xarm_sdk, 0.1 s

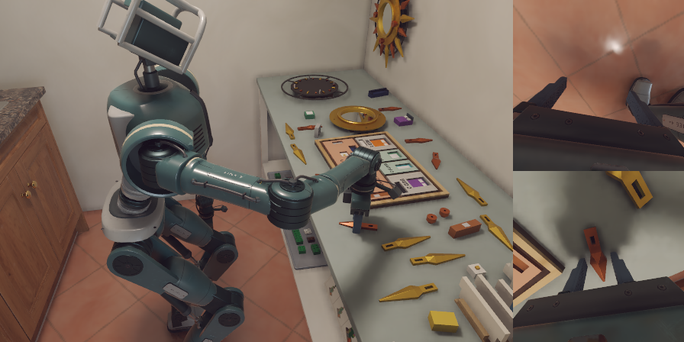R 545 -213 813, 1 0 -100, -37 -93 -1, 44. L 96 375 295, -1 1 -100, 0 -100 -1, 110. Base. Camera 182 -969 1532, 9 83 -56, 99 -14 -4
right.set_servo_cartesian([544.8, -213.2, 812.6, -179.6, -0.2, -21.6])
right.set_gripper_position(339)
left.set_servo_cartesian([95.6, 375.0, 294.8, -179.4, 0.4, 0.1])
left.set_gripper_position(850)
base.move(0.0, 0.0, 0.0)

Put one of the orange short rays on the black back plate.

right.set_servo_cartesian([544.9, -213.2, 813.3, -179.6, -0.2, -21.6])
right.set_gripper_position(146)
left.set_servo_cartesian([95.5, 374.8, 294.7, -179.4, 0.4, 0.1])
